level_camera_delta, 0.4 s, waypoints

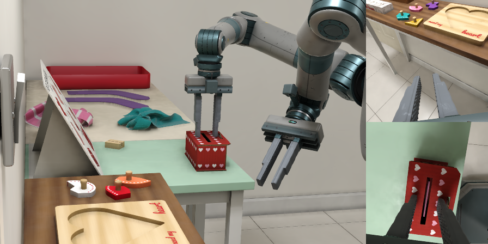R 83 448 1698, 0 100 0, 98 0 19, 40. L 200 433 1249, -44 60 -67, -84 -1 54, 24. Base. Camera 538, 1 24 97, 100 -3 0

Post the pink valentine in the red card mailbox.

R500451499500500500500 L500500500 B500500500
